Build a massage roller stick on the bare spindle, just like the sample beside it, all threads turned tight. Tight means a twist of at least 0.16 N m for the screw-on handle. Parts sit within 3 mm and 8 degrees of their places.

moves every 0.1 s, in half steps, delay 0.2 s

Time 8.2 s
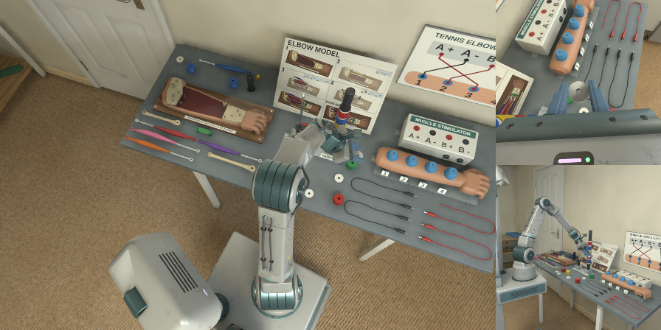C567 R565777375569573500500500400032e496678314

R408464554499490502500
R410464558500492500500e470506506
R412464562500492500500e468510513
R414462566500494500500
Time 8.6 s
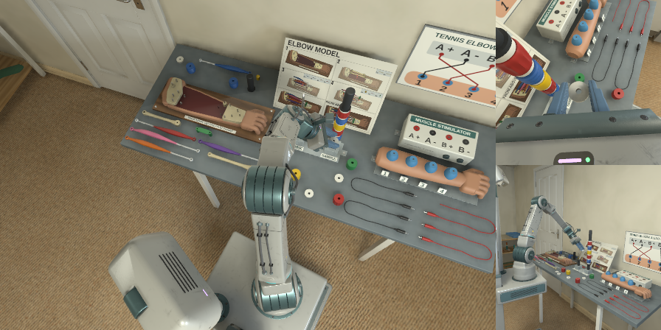C567 R545770386568573505508500400032e491677311

R419462569500494500500
R422460573500494500500
R426458574501496498500
R427458576501496498500
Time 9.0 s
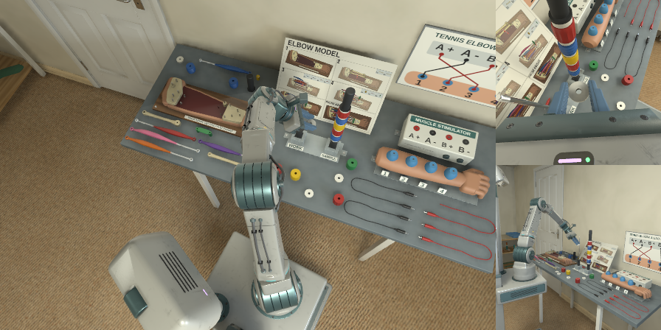C567 R527762400568573508512500401032e485680316

R428458577502496497500
R435458575502496497500
R442460567
R455466554501498498500
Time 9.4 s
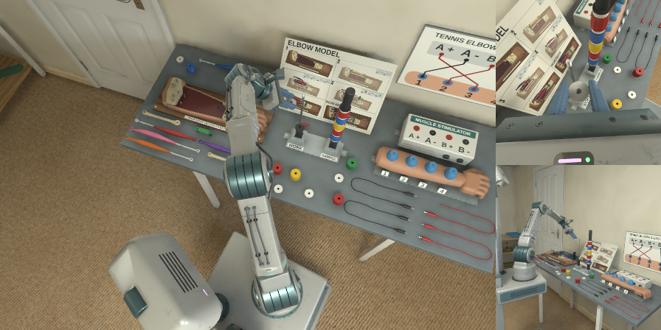C567 R511753416569572510515500401032e480687325

R469474537
R484484518
R494492506
R499498502
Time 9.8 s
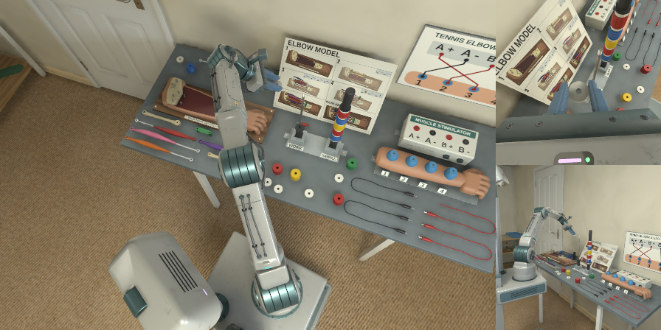C567 R501746427570571512517500401032e475696334

hold
hold
R505500496
R526500481
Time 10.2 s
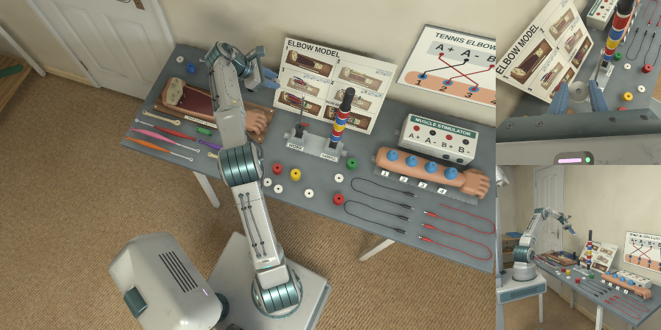C567 R500745428570571512517500401032e475697334

R549498465
R560498458
R557500460
R540500471
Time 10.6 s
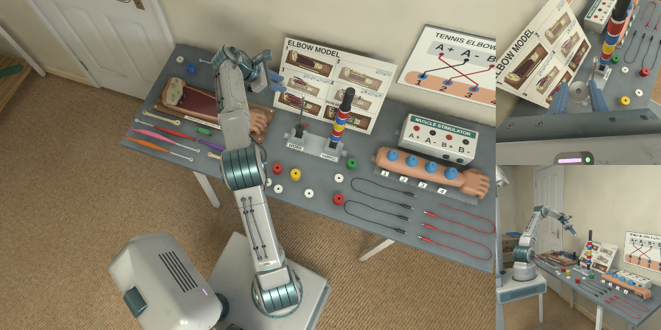C567 R507745424570571512517500401032e477693331

R525500480
R511500490
R504500498
hold
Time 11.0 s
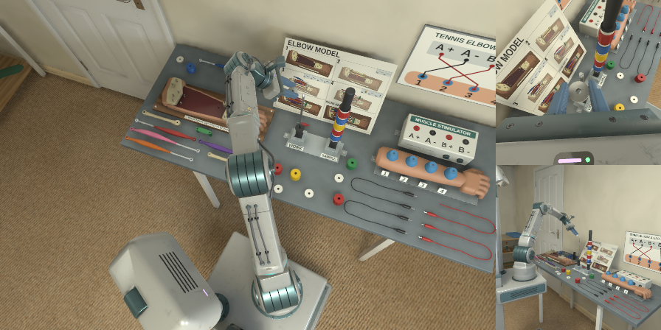C567 R515745418570571512517500401032e481687325

hold
R514498500
R529496502
R537498502
R532500502
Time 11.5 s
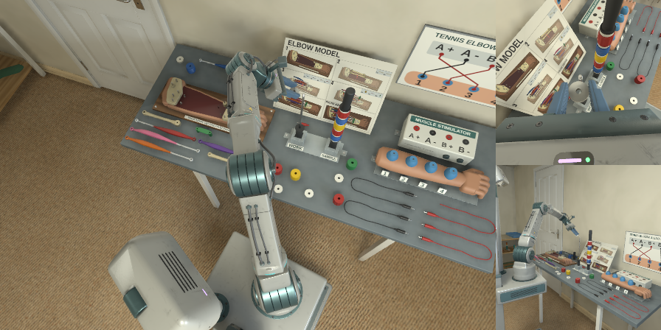C567 R517745418570571512517500401032e482686324

R523502501
R517504499
R512506500
R507506500
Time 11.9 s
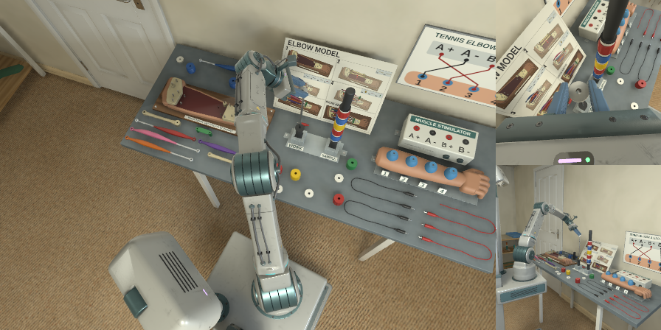C567 R523745419570571512517500401032e484686325

R503508499
R500510500
R500510500
R500510500
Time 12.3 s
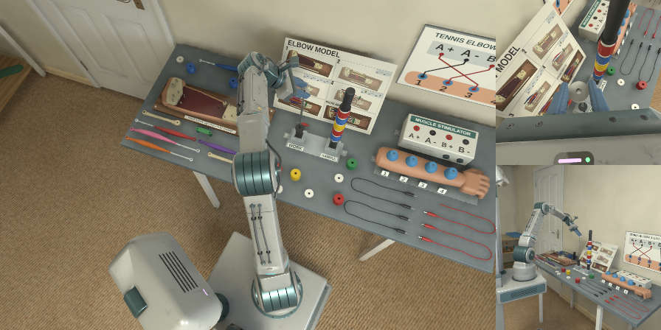C567 R524746419570571512517500401032e485686325

R500506500
hold
R500500500
hold
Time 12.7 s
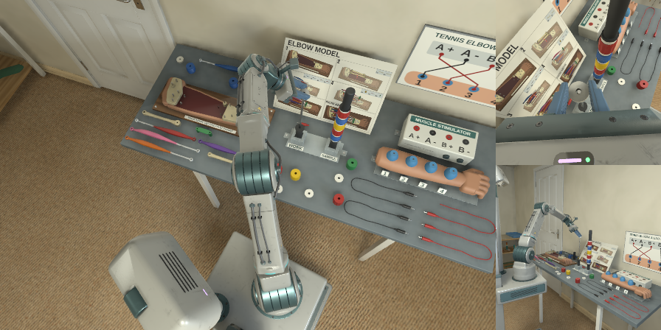C567 R524748419570571512517500401032e484687325

hold
R503504499499500509500
R504508500496498517500
R504514500497498515500
R500522500500500504500
R496538500501500491500
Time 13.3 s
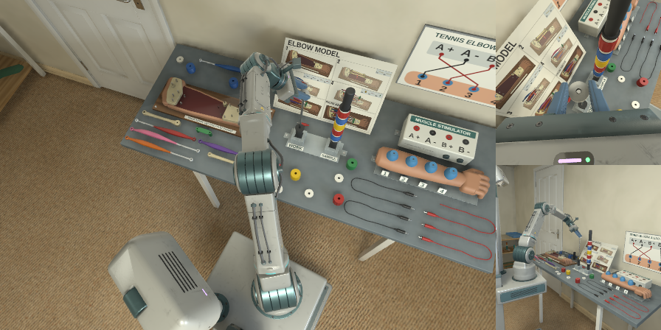C567 R524749419565575511517500401032e486687325

R496552500503500485500
R498574499501500487500
R500592500e475526527
R502604501
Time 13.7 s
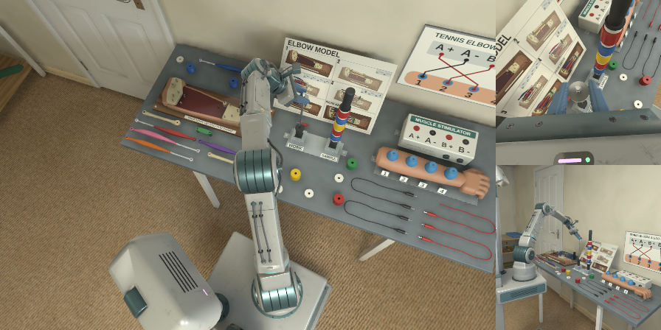C567 R524756419568573512517500401032e485688327

R499610502501500498500
R500612500
R500612500
R500598500
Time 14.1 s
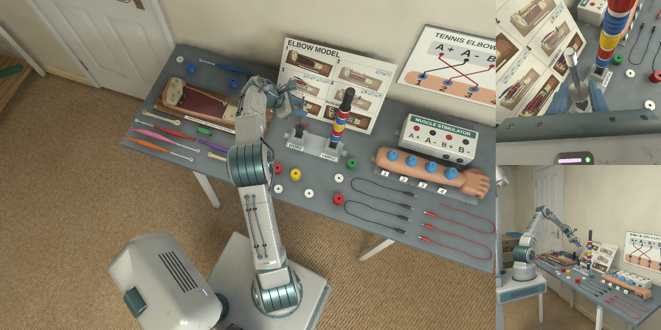C567 R524777419570570512517500401032e481694334

R500582500
R498560499
R498544499
R500526500
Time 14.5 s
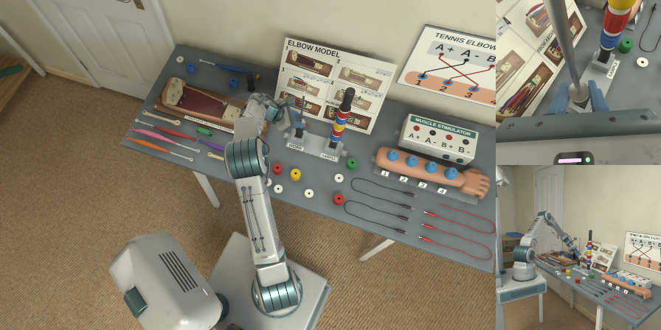C567 R524798419570570512517500401032e478703341

R500516500
R500506500
hold
hold
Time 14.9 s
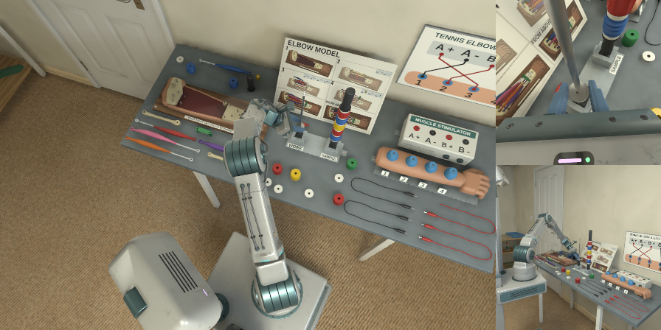C567 R524805418570570512517500401032e477707344

R502506501501500503526
hold
R502502501500500500500
hold
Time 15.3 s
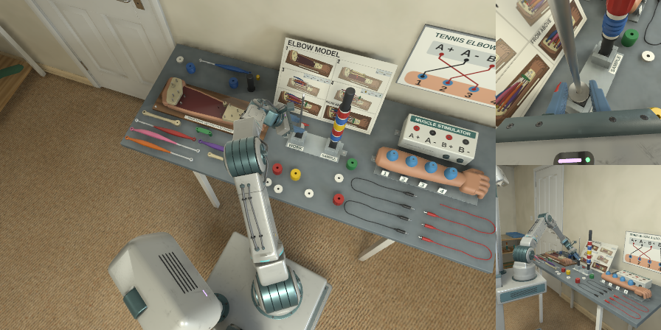C567 R523805418570571512517500401049e477707344

R485498497
R464500493
R445500486
R438500481
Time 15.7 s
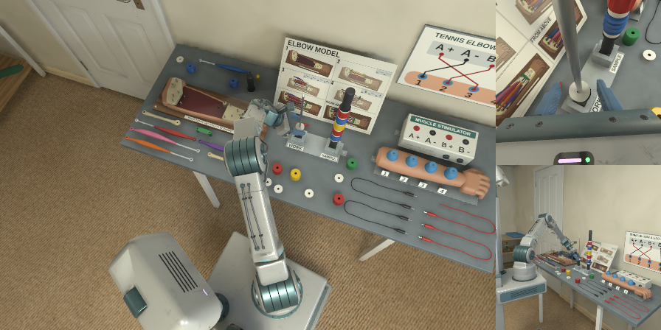C567 R523805418570571512517500401058e477707344

R445498471
R459498457
R469500444
R470500435
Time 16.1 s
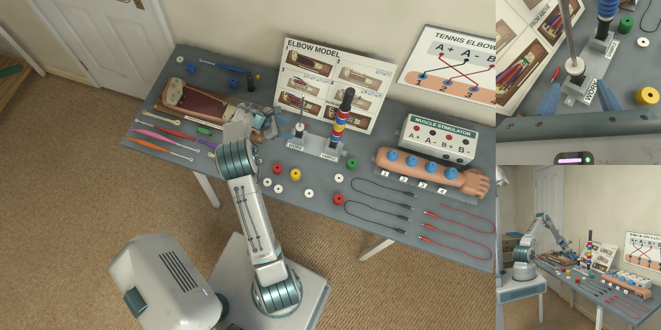C567 R511805414570571512517500401058e471705341

R475500443
R484500466
R493500488
hold
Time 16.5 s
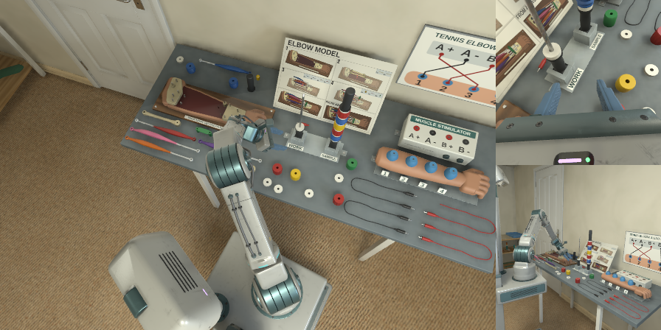C567 R505805402570570512517500402058e467700334

hold
hold
hold
B500500501
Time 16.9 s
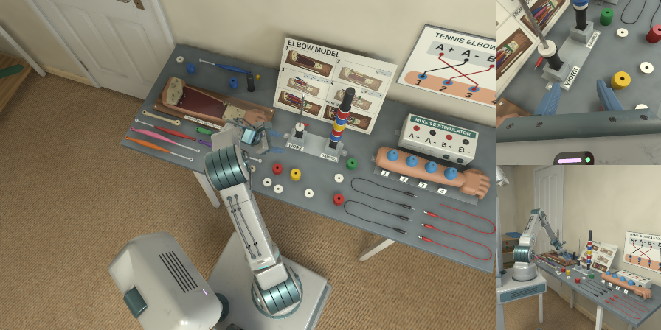C567 R504805401570571512517500401058e467699334

B500500506
B500500513
B500500522
R498500499 B500500529
B500500535
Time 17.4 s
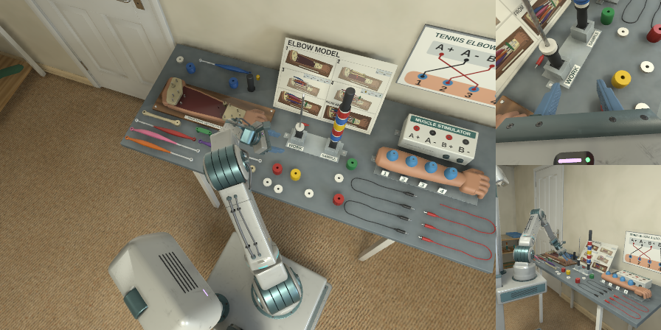C567 R502805401570571513518500402058e465699333

R498500499 B500500540
B500500546
B500500552
B500500558
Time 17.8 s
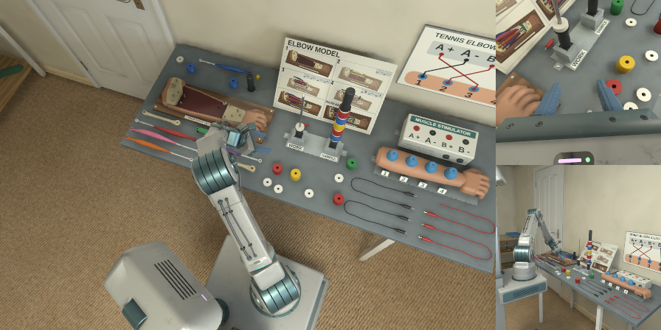C567 R487805402568571520528500404058e458699331

B500500563
R498500499 B500500568
B500500572
B500500576
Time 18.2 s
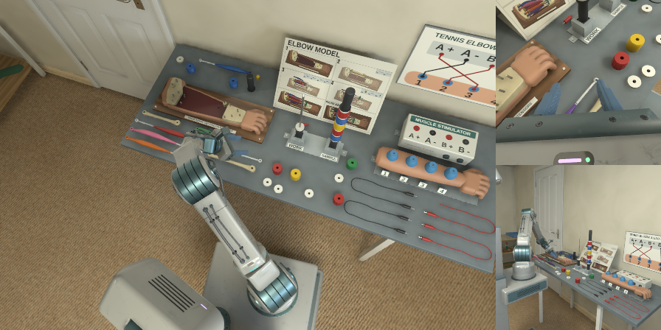C567 R463805400564571530543500410058e446699325

B500500580
B500500583
B500500586
B500500587
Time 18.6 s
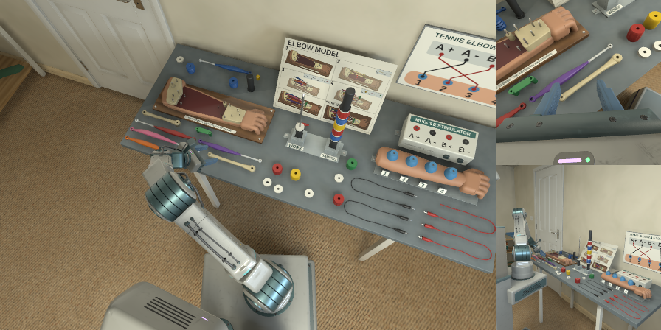C567 R432805391556571543562500421058e432699314

B500500588
B500500589
B500500589
B500500589
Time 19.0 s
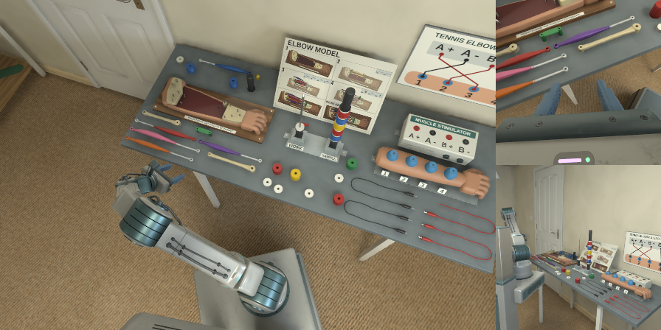C567 R400805373543571556579500439058e418699298

B500500588
B500500586
B500500584
B500500581
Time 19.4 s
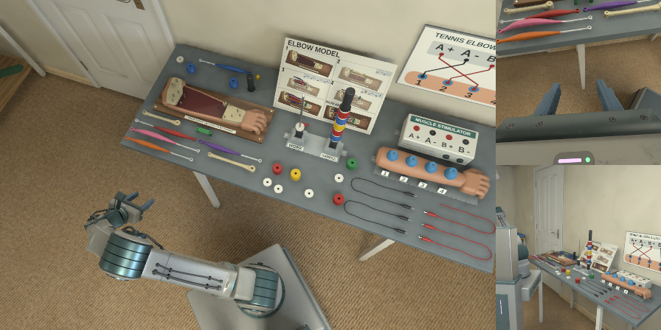C567 R373805347528571565592500461058e410699279

B500500578
B500500574
B500500569
B500500565
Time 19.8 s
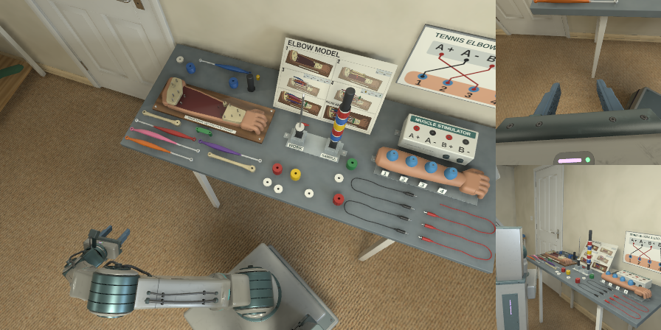C567 R355805317512571570599500484058e406699260

B500500560
B500500554
B500500548
B500500542
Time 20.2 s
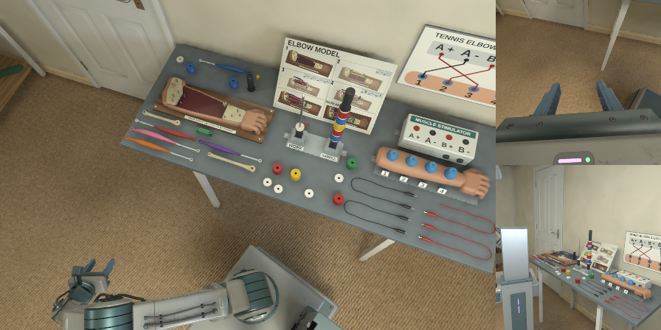C567 R345805290498571571600500503058e406699244

R501500503 B500500536
B500500529
B500500522
B500500515
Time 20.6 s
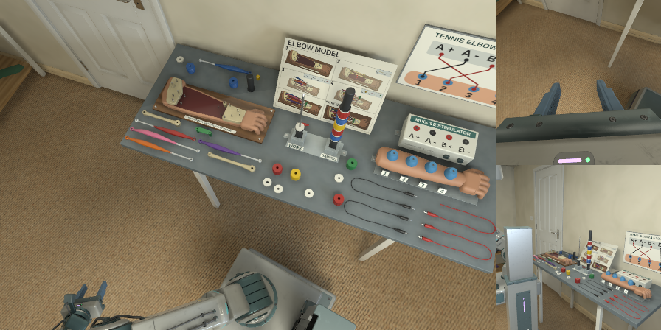C567 R342805272489571570599500516058e408699234

R499500502 B500500509
B502500501
B507500491
R499500502 B516500478
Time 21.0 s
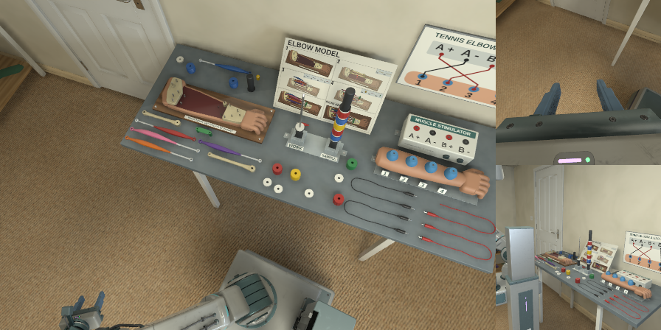C567 R341805265485571569598500521058e409699230

R500500504 B526499465
B536498454
B544498445
R498502503 B550497439
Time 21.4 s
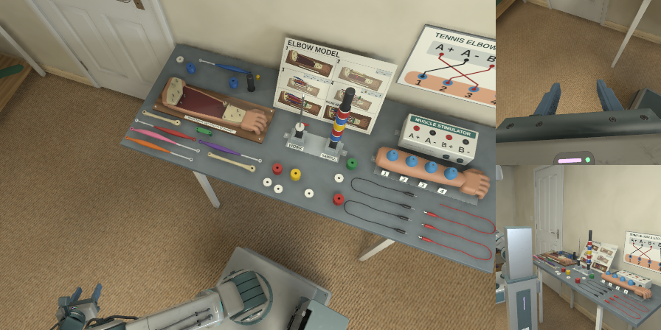C567 R336805275489570570599500516058e403699237

B556497432
R501500503 B560496425
R501500503 B564495422
B565495418
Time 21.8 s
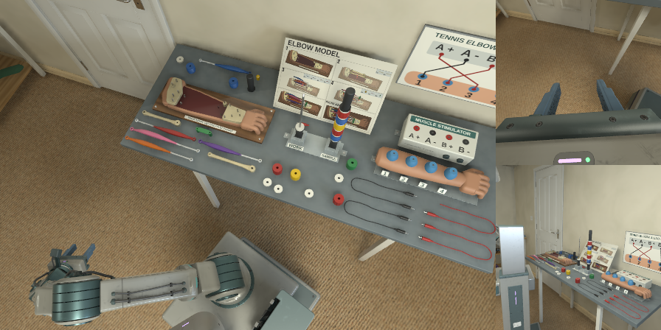C567 R325805312501570571600500498058e384699263

B566495420
B565495421
B562495424
B558496429
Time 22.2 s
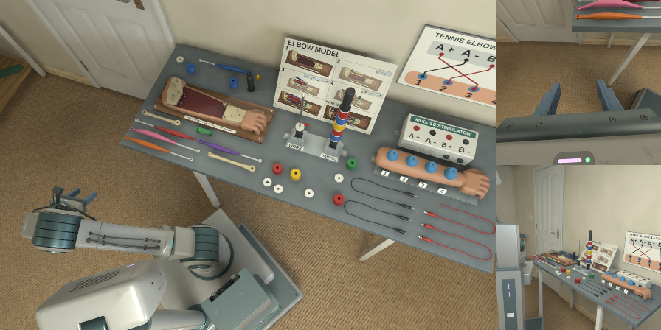C567 R320805364518571569597500475058e366699302

B553496436
B547497444
B539497452
B531498464
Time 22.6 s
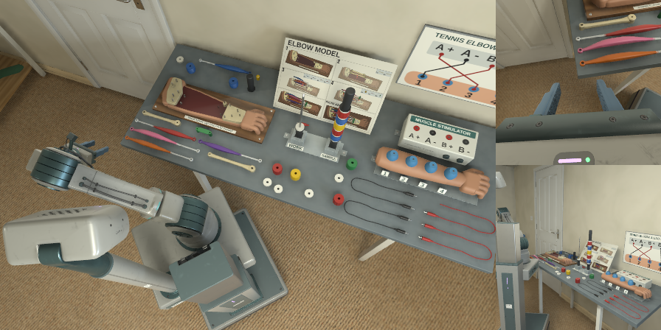C567 R326805410532571563589500455058e357699340

R500498496 B522499475
B513499487
R496498495
hold
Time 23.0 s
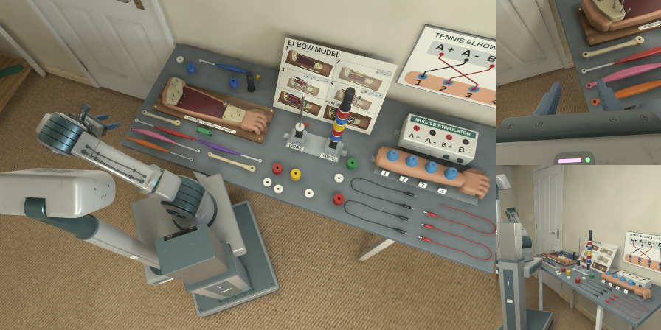C567 R333806435539571559583500445058e356699362

hold
hold
R502500501
hold
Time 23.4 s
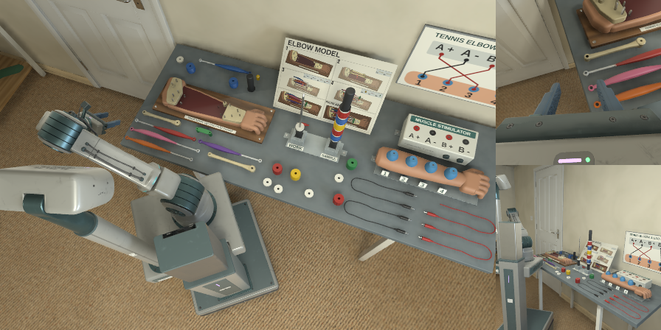C567 R333805436540571559583500444058e356699363

hold
hold
hold
hold
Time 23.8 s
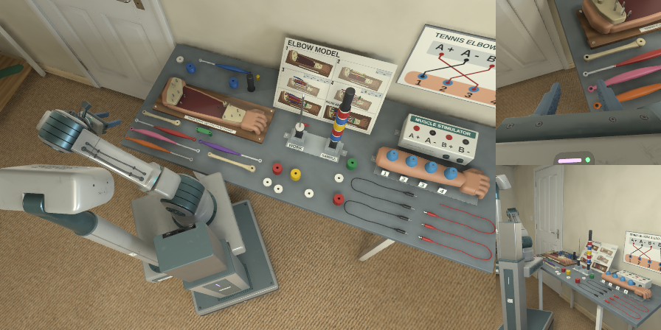C567 R334805437540571559583500444058e356699363

R524500511500502500500
R550500523500506500500
R573498535502514501500
R585496541502522501500
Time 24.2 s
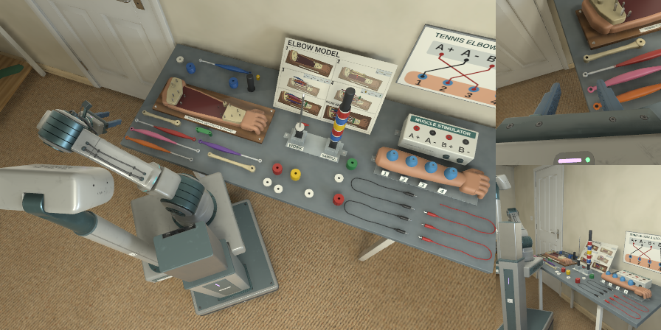C567 R335805437540570558582500443058e357699364

R595494545501530498500
R599490545501536498500
R595490545500538500500
R593488544500538500500
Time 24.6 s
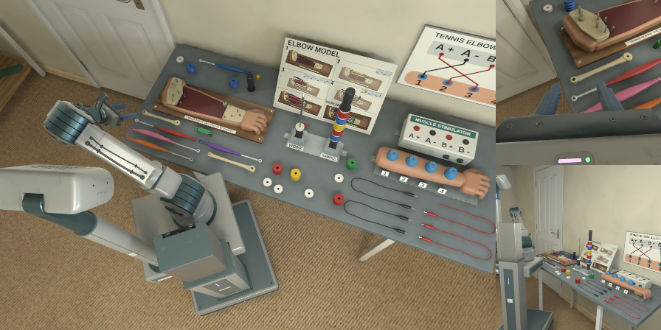C567 R352805446549570552573500432058e361697369

R595490545500538500500
R596490543499538502500
R598492544499538502500
R598490547499538502500
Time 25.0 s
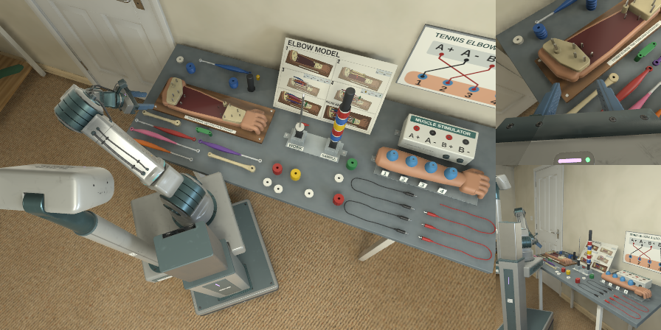C567 R372802455561570537552501414058e366698379

R597490549500538500500
R597490549499536497500
R597494549500536496500
R597498549500536496500
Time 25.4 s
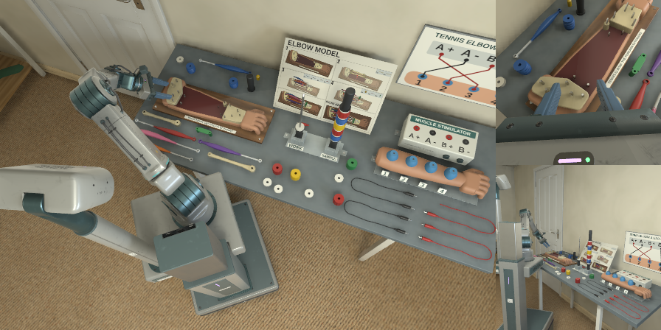C567 R393800465568571519526500403058e373700391

R597504546501538498500e532546564
R594510542500538500500
R590516537500538500500
R591522533500538500500
